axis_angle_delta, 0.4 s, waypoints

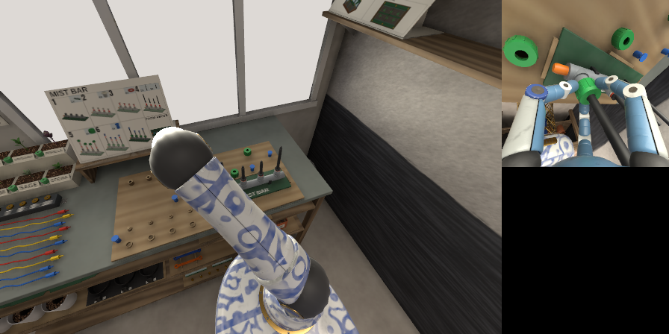R 509 70 854, 0 -44 -90, 0 -90 44, 33, tips 0 -20 144, 23 12 146, -24 12 146. Base. Camera 14 125 1514, 62 -22 -75, -34 -94 0

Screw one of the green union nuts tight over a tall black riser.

position: 0.7 -0.3 0.0; rotation: 0.00 0.00 -1.00 56.0; gripper: 1.8; thumb: 0.0 0.6 -0.2; index: -1.6 -0.5 -0.7; middle: 1.7 -0.8 -0.8
base: 0.0 0.0 0.0
